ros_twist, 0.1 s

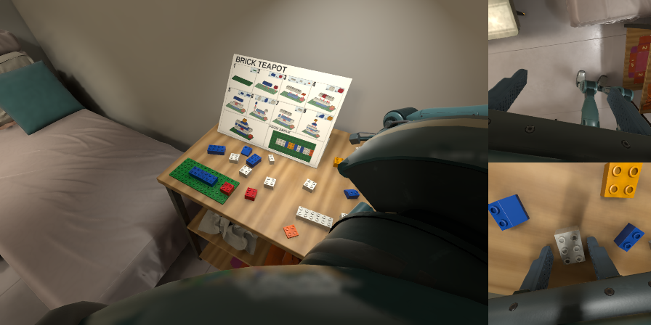R 187 -637 29, 0 0 -100, 75 -66 0, 48. L 452 363 297, 0 0 -100, 0 -100 0, 110. Base. Head -39 46. Camera 92 -51 547, 54 -44 -72, -63 -78 0

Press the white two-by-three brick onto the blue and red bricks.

right_twist: {linear: {x: 0.000, y: 0.001, z: -0.025}, angular: {x: 0.00, y: 0.00, z: 0.00}}
right_gripper: {position: 0.048}
left_twist: {linear: {x: 0.000, y: 0.000, z: 0.000}, angular: {x: 0.00, y: 0.00, z: 0.00}}
left_gripper: {position: 0.110}
cmd_vel: {linear: {x: 0.000, y: 0.000}, angular: {z: 0.00}}
head: {pan: 0.00, tilt: 0.00}
